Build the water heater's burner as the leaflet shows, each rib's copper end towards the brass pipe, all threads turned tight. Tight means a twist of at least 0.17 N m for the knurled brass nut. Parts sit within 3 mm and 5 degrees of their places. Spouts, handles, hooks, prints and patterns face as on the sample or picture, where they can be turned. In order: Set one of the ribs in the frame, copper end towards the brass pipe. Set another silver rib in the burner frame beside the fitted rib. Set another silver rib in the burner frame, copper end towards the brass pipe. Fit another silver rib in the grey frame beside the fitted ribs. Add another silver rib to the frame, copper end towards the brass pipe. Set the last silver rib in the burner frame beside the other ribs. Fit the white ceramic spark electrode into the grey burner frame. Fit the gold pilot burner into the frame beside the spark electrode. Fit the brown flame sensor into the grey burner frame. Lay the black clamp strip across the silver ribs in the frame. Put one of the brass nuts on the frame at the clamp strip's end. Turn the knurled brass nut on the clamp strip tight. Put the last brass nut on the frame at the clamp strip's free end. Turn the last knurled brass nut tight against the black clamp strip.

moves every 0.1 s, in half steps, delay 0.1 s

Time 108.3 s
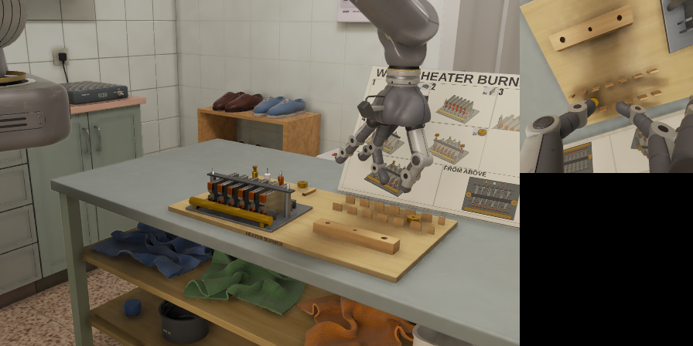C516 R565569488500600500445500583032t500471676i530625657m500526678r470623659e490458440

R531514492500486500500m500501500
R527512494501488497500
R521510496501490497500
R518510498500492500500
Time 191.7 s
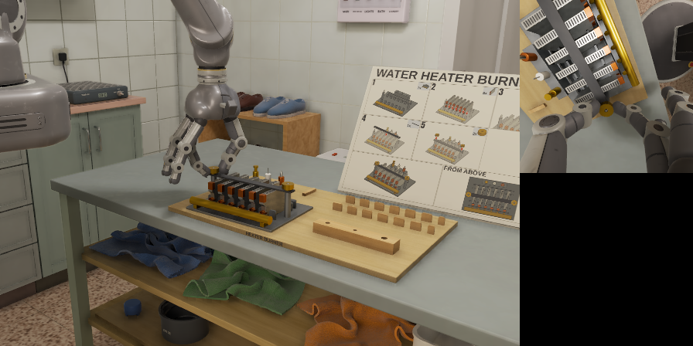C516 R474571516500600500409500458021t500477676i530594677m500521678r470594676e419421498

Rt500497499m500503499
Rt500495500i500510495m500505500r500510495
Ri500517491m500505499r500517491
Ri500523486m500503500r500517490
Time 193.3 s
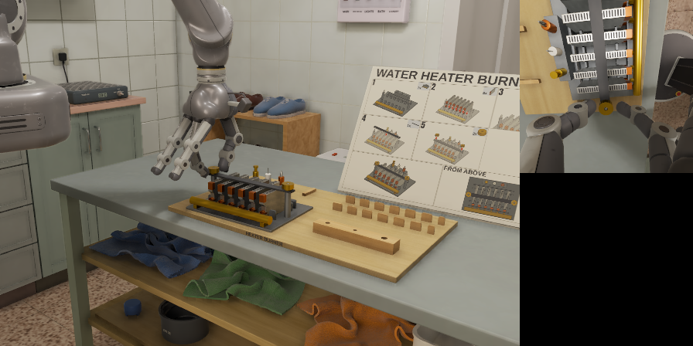C516 R473571516500600500441500419031t500472675i530625657m500526678r470623659e422420495

R500498500500462500500
hold
R500500500500498500500
hold
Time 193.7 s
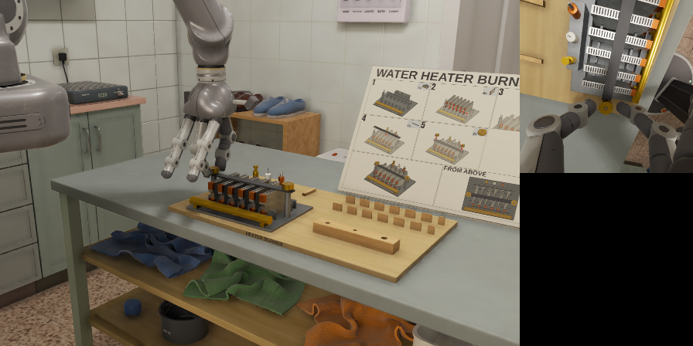C516 R473571517500600500456500410031t500472675i530625657m500526678r470623659e424419493

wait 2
R500502500
R500504500t500504500m500496500
hold
Rm500496500
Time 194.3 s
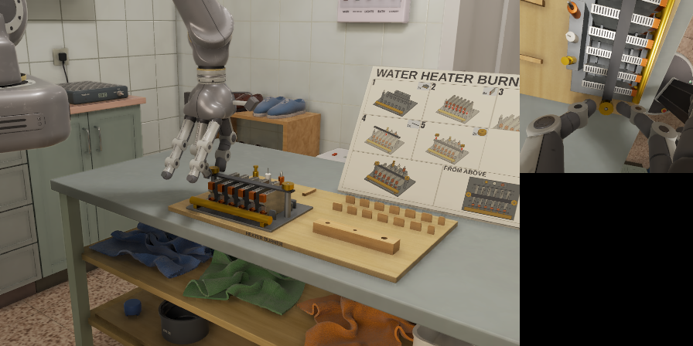C516 R474571517500600500455500410028t500473675i530625657m500525678r470623659e424419494

Rt500504500m500496500
Rt500504500m500496500
Rm500496500
Rt500505498i500499501m500492497r500501499
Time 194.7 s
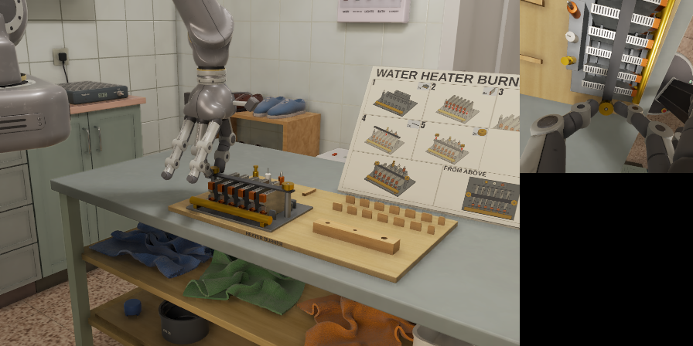C516 R474571517500600500455500410020t500477676i530625657m500521678r470623659e424419494

Rt500516494i500494505m500475489r500498501
Rt500526487i500493506m500461478r500495504
Rt500528486i500492506m500458476r500492506
R500498500500502500500t500529486i500492506m500458476r500494505
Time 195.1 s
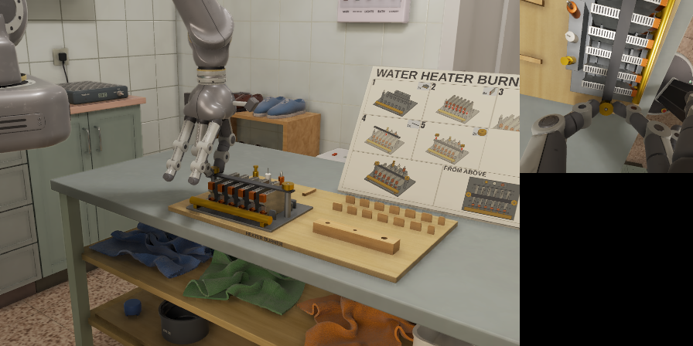C516 R474571517500600500456500410016t500479675i530618662m500519677r470614666e424419494

R500498500500504500500i500492506r500496503
R500498500500504500500t500528487i500492505r500498501
R500498500500504500500i500492505
R500498500500506500500i500492505r500498501
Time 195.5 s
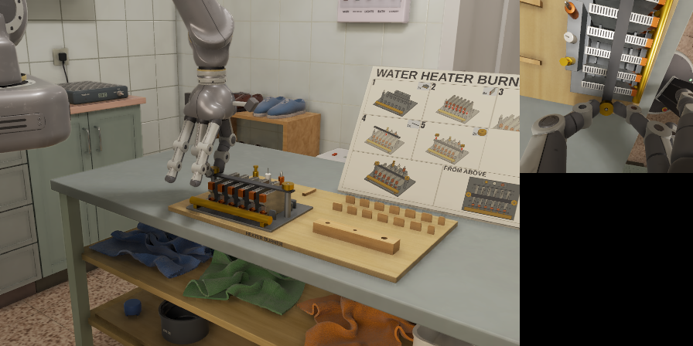C516 R474571517500600500453500412016t500479675i530607670m500519677r470608670e424420494

R500498500500506500500i500492505r500495503
R500498500500506500500i500492505r500494503
R500498500503508501500i500493504r500495503
R500498500503508501500r500496502
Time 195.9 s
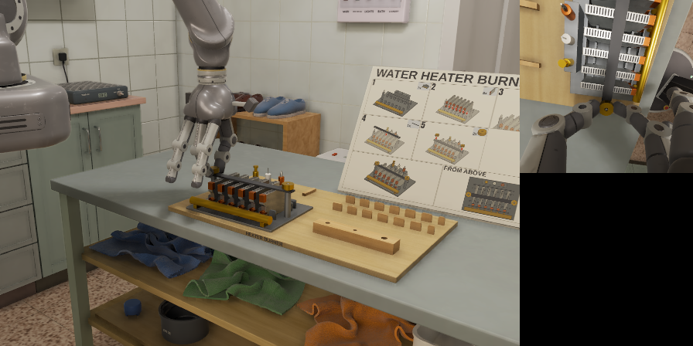C516 R474571517500600500449500414016t500479675i530599675m500519677r470603673e424420494

R500498500500508500500r500495502
R500498500500508500500
R500498500500508500500
R500498500500508500500i500499500r500496502
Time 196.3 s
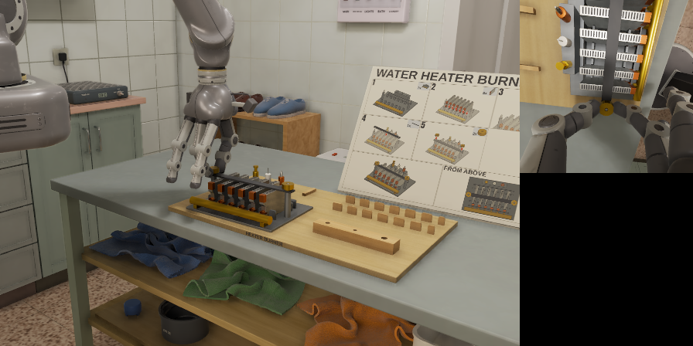C516 R474571517500600500445500417016t500479675i530597676m500519677r470598675e423420495

R500500500500498500500
hold
Ri500498500
hold
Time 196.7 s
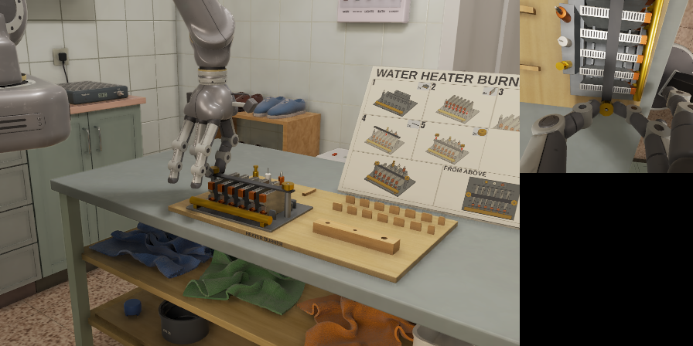C516 R474571517500600500446500416018t500478675i530595676m500520677r470595677e424420495

hold
Rt500515494i500501500m500477490
Rt500501500m500499500
Rt500498500m500501500
Rt500497500m500502500
Rt500497500m500502500
hold
Rt500498500m500502500
Rt500499500i500504498r500504498
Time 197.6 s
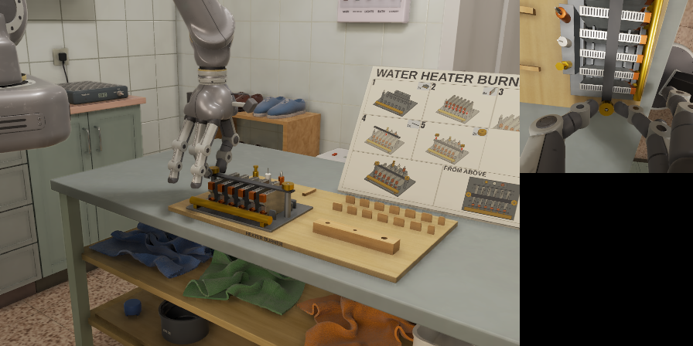C516 R474571517500600500446500416025t500475675i530595676m500523677r470595677e423420495

Rt500498500i500516491m500502500r500516491
Ri500520489m500502500r500519489
Rt500498501i500519488r500519488
Ri500514490m500502501r500515489
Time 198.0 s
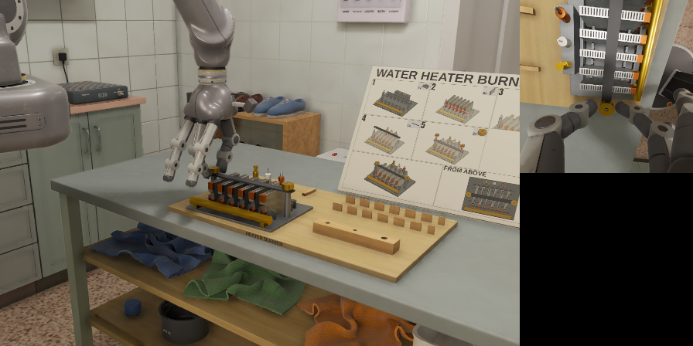C516 R474571517500600500446500416029t500473676i530617664m500525678r470615665e424420495

Ri500506495r500511491
Rt500499500i500505496r500507494
Ri500505496r500504497
R500498500i500504496
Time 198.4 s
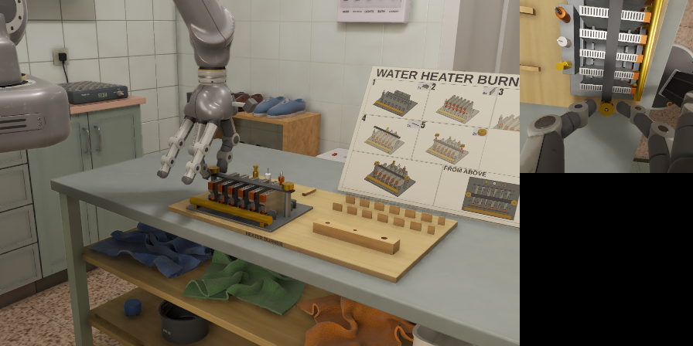C516 R474571517500600500446500416032t500472676i530622660m500527678r470625657e423420495

R500490500i500503497
R499476498i500504497
R499450498
R498420497i500503497
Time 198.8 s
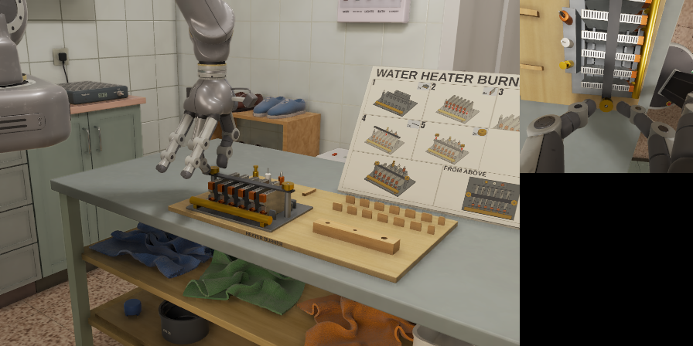C516 R474563516500600500446500416032t500471676i530624657m500527678r470624657e420417492

R491398494t500492500m500508500
R484390489t500486500m500514500
R474402481
R464428473
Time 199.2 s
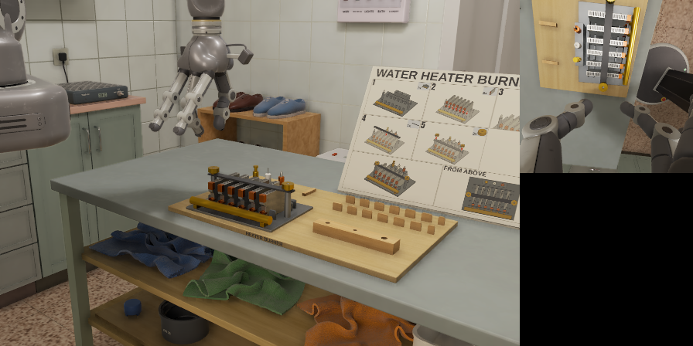C516 R469541513500600501446501416056t500460676i530625657m500539679r470624657e410405475

R454460465
R442486457
R444504460
R461514473
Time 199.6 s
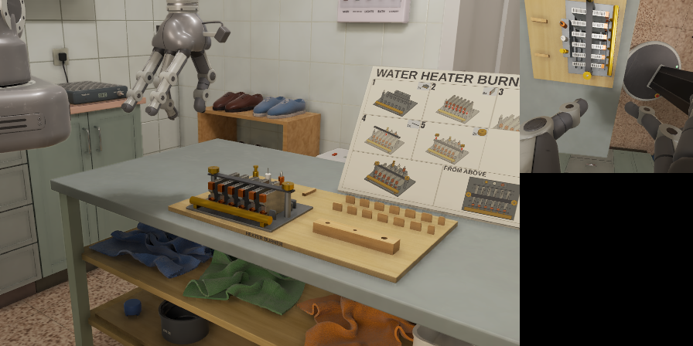C516 R458538505500600501446501416059t500458676i530625657m500540679r470624657e405399459

R480514487
R492508495
hold
hold
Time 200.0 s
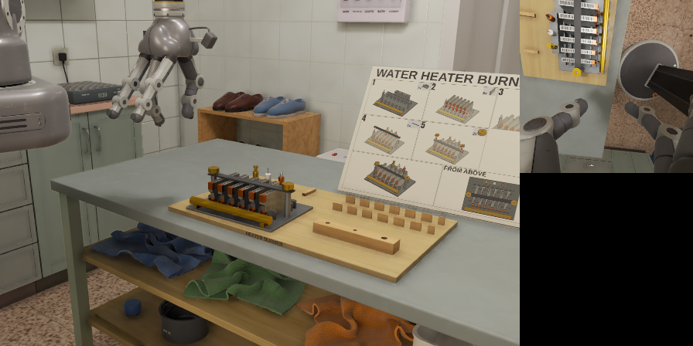C516 R455540503500600500446500416059t500458676i530625657m500541679r470624657e405399458

hold
hold
hold
hold
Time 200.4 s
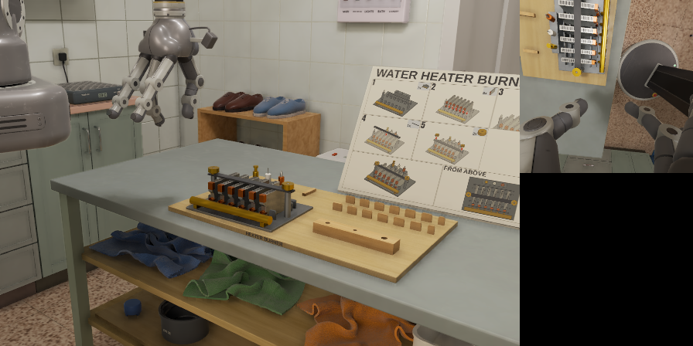C516 R456540504500600500446500416059t500458676i530625657m500541679r470624657e405399459

hold
hold
hold
hold
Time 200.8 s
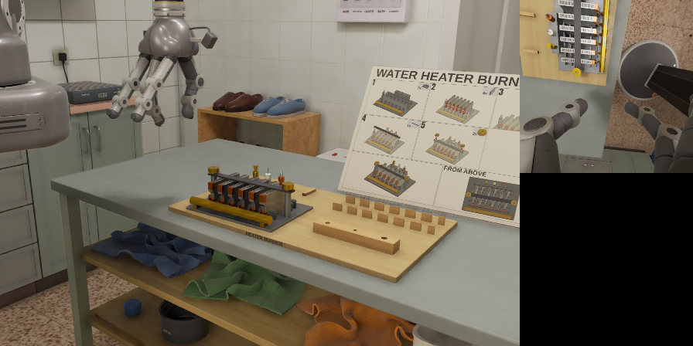C516 R456540504500600500446500416059t500458676i530625657m500541679r470624657e405399459

hold
hold
hold
hold
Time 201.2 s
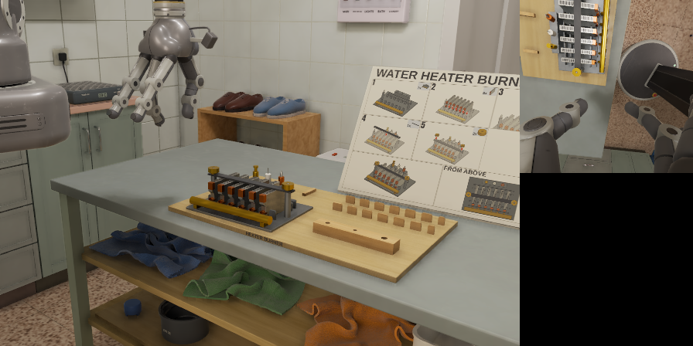C516 R456540504500600500446500416059t500458676i530625657m500541679r470624657e405399459

done
